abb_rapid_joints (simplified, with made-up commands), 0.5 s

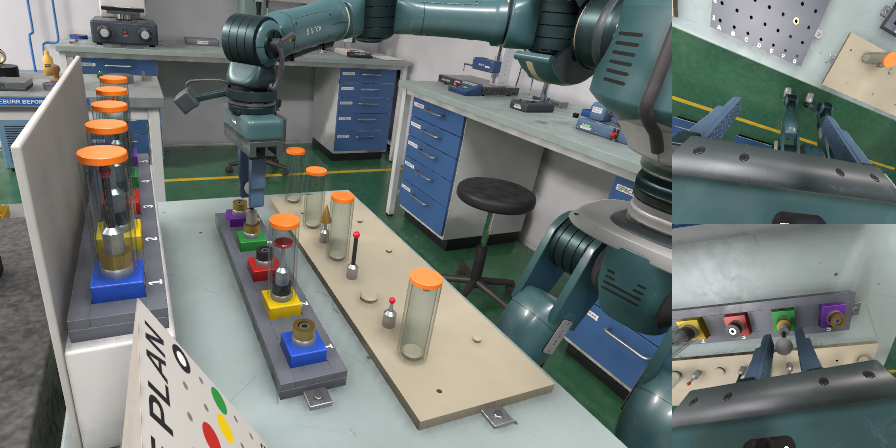R joints 89 43 -98 73 -88 82 -148, 556 -297 954, 0 0 -100, -3 -100 0, 30. L joints -25 131 41 116 126 -82 46, 371 251 1159, 0 0 -100, 0 -100 0, 110. Torso joints 438. Base. Camera 794 304 1213, -49 -76 -42, -86 51 8
T_ROB_R: MoveAbsJ [88.9,43.4,-97.8,73.3,-88.4,81.7,-148.3], v10, fine, tool0;
T_ROB_R: g_MoveTo 29.6;
T_ROB_L: MoveAbsJ [-24.8,130.7,40.6,116.3,126.4,-81.6,46.4], v10, fine, tool0;
T_ROB_L: g_MoveTo 110.0;
Set_torso [438.1];
Set_base [0.0,0.0,0.0];

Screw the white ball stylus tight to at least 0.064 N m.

T_ROB_R: MoveAbsJ [88.2,43.4,-97.0,73.2,-88.9,81.9,-140.6], v10, fine, tool0;
T_ROB_R: g_MoveTo 17.6;
